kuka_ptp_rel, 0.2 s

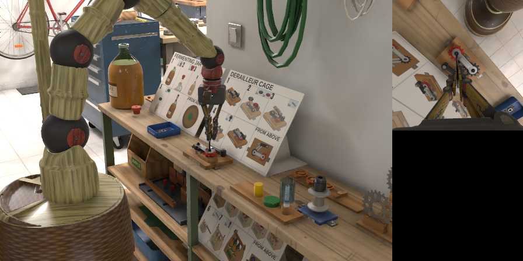R joints -31 11 27 93 0 49 -38, 510 286 94, 0 0 -100, -93 37 0, 3. Torso joints 62. Base. Camera 155 -1301 708, 17 92 -35, 98 -19 -1

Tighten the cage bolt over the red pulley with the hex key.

PTP_REL {A1 1.64, A2 0.90, A3 -0.22, A4 -1.10, A5 -0.15, A6 0.44, A7 18.78}
GRIP(0.0)
